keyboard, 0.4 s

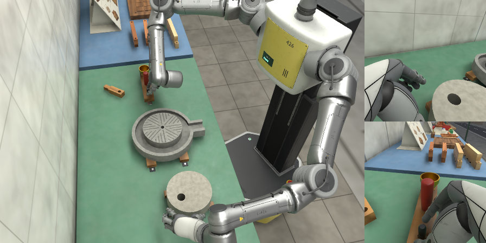R -156 1093 1135, -53 85 -2, -3 0 100, 18, tips 15 26 134, 16 74 135, 7 47 81, -11 44 71. L 22 1035 462, 3 76 64, 100 0 -5, 104, tips 9 10 133, 25 -112 135, 6 -113 135, -11 -113 131. Base. Camera 1143, 1 76 65, 100 -1 0

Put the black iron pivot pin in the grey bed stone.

R> d1 r1 x1 L> d2 r2
